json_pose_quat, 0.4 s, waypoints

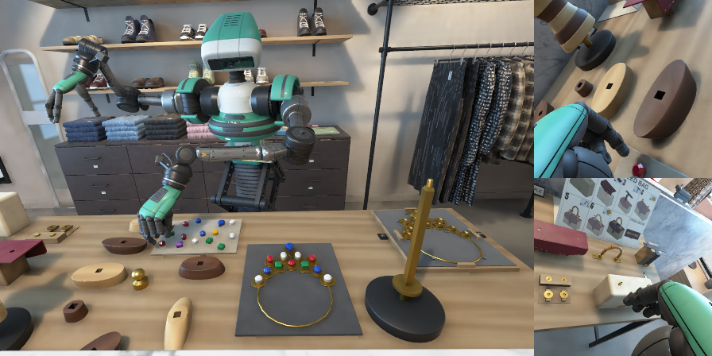R 449 -391 311, 0 0 -100, 94 -34 0, 96, tips 15 -12 123, 21 106 124, 4 106 125, -13 107 122, -28 104 102. L 618 2 35, 0 -1 -100, -94 34 0, 13, tips 15 -27 125, 15 -66 125, 6 -44 75, -10 -40 66, -21 -39 60. Base. Camera 1066 451 421, -88 -29 -38, -31 95 -3
{"right": {"position": [0.449, -0.391, 0.311], "rotation": [0.000, -0.819, -0.574, 0.001], "gripper": 0.096, "thumb": [0.015, -0.012, 0.123], "index": [0.021, 0.106, 0.124], "middle": [0.004, 0.106, 0.125], "ring": [-0.013, 0.107, 0.122], "little": [-0.028, 0.104, 0.102]}, "left": {"position": [0.618, 0.002, 0.035], "rotation": [0.002, 0.575, -0.818, 0.003], "gripper": 0.013, "thumb": [0.015, -0.027, 0.125], "index": [0.015, -0.066, 0.125], "middle": [0.006, -0.044, 0.075], "ring": [-0.010, -0.040, 0.066], "little": [-0.021, -0.039, 0.060]}, "base": [0.000, 0.000, 0.000]}

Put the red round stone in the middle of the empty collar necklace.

{"left": {"position": [0.617, 0.002, 0.015], "thumb": [0.014, -0.027, 0.124], "index": [0.015, -0.067, 0.125], "ring": [-0.010, -0.041, 0.066], "little": [-0.021, -0.040, 0.060]}}
